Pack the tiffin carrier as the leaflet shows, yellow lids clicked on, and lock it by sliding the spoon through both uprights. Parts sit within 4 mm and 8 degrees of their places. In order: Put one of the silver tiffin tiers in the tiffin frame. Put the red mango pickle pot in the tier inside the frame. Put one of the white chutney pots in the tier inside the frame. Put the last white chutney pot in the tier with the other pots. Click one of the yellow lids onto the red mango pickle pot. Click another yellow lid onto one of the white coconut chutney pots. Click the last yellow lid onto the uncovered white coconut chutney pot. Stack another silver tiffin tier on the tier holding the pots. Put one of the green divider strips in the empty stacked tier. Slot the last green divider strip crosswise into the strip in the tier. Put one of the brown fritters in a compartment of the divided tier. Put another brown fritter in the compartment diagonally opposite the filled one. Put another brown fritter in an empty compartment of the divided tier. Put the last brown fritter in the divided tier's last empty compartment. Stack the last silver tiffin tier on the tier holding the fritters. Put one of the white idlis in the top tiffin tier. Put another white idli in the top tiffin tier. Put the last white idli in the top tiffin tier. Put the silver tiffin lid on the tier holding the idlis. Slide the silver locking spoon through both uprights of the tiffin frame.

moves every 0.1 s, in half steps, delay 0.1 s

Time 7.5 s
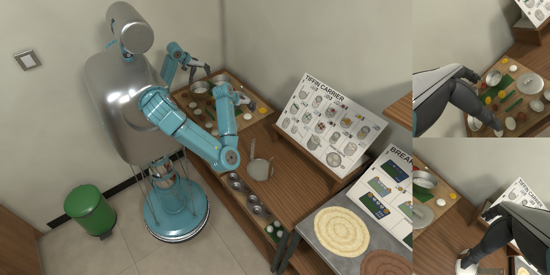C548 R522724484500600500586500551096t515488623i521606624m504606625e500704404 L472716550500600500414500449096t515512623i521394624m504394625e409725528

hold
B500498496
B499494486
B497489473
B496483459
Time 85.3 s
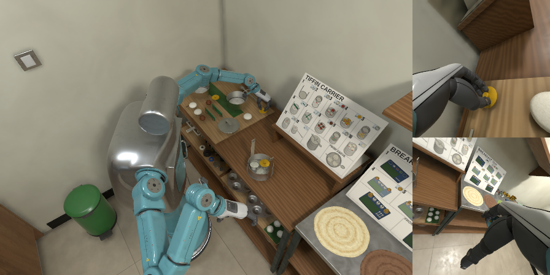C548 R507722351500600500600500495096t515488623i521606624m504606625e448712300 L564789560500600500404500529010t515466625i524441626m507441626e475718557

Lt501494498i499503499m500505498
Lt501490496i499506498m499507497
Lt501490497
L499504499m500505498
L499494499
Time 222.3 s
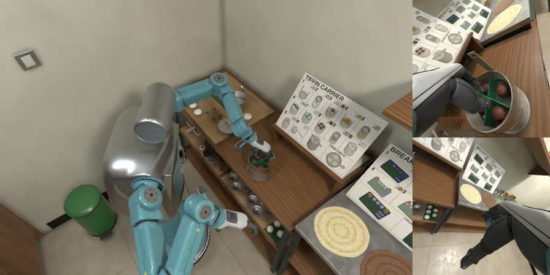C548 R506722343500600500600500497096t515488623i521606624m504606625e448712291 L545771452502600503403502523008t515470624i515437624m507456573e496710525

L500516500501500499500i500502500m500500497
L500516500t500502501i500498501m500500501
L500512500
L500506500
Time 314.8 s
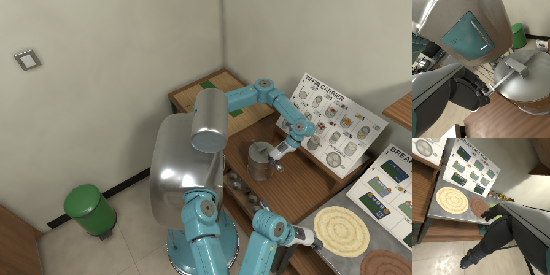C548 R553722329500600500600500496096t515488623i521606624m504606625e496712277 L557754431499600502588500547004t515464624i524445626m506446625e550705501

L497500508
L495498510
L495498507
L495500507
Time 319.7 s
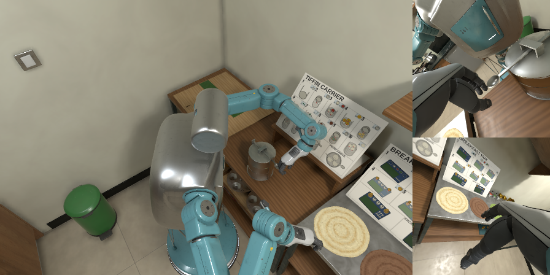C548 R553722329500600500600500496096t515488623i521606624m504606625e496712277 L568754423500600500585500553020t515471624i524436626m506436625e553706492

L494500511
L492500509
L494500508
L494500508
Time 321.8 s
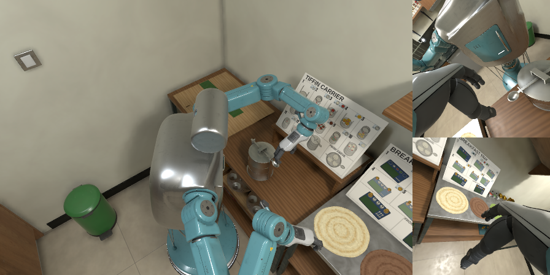C548 R553722329500600500600500496096t515488623i521606624m504606625e496712277 L563729422501600500585499553060t515491625i524416626m506416625e552693492

hold
hold
hold
hold
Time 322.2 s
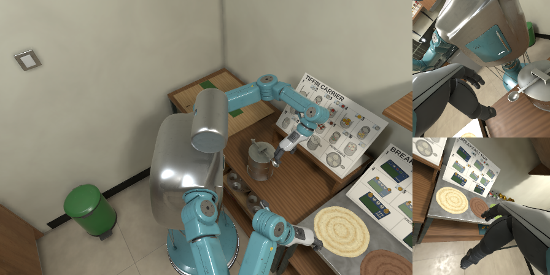C548 R553722329500600500600500496096t515488623i521606624m504606625e496712277 L563728422500600500585500553060t515491625i524416626m506416625e552693492

hold
hold
hold
hold
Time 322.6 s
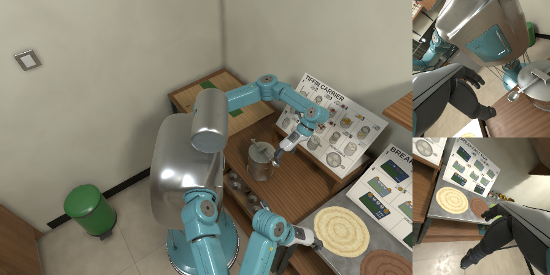C548 R553722329500600500600500496096t515488623i521606624m504606625e496712277 L563729422500600500585500553060t515491625i524416626m506416625e552693492

done
